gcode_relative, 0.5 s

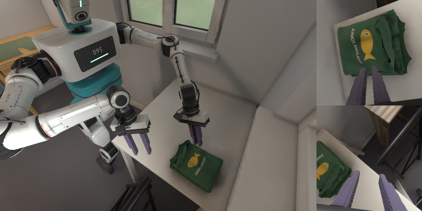R 515 -167 961, 29 -4 -95, -83 -50 -24, 46. L 675 41 888, 41 -13 -90, -91 1 -41, 13. Base. Camera 734 -354 1507, -41 57 -72, 82 58 -1

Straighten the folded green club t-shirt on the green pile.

T1 G91 G1 X-50.8 Y-39.5 Z9.0 A-0.4 B5.9 C11.7 S45.7
T2 G91 G1 X8.1 Y-2.3 Z0.2 A0.8 B2.3 C0.4 S13.0
